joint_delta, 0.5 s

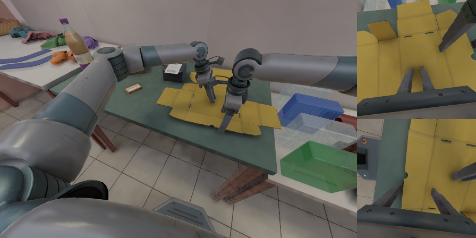R joints 98 25 -95 112 93 -85 -4, 539 -59 32, 5 0 -100, 100 0 5, 102. L joints 89 24 -89 82 103 -69 -34, 686 2 18, 1 -43 -90, -100 0 -1, 25. Torso joints 586. Base. Head 17 49. Camera 127 23 464, 62 19 -76, 30 -96 0

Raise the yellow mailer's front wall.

R504494509460510489466490 L490496493496495504498501 T499 B500500500
